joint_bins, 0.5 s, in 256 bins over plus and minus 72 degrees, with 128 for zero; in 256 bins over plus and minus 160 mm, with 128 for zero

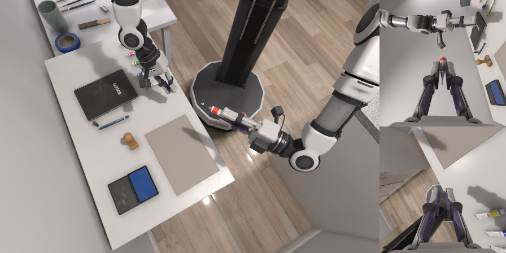R joints 121 19 107 54 -24 -82, 528 -249 125, 11 47 -87, 26 -86 -44, 11. L joints 97 -9 56 87 -93 121, 626 -50 241, -21 -98 -1, 16 -3 -99, 11. Torso joints 800. Camera 875 -103 753, -35 -6 -94, -29 96 5

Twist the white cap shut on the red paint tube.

120 134 111 152 70 47 22 128 128 128 128 128 128 26 128
